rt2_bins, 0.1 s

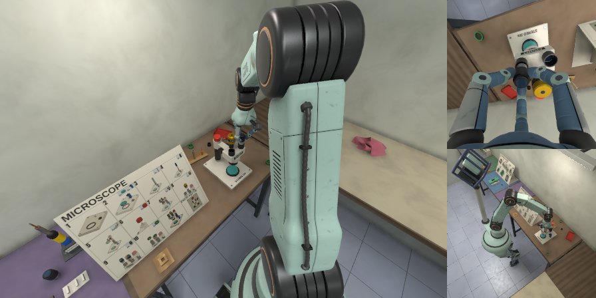R 367 -292 1051, 1 -1 -100, 70 71 0, 23, tips 0 -20 147, 17 10 146, -17 10 147. Base. Camera 29 153 1543, 50 -49 -72, -70 -71 0

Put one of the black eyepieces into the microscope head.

0 129 128 126 128 128 128 239 128 128 128 128 128 128 128 128 128 128 128 128
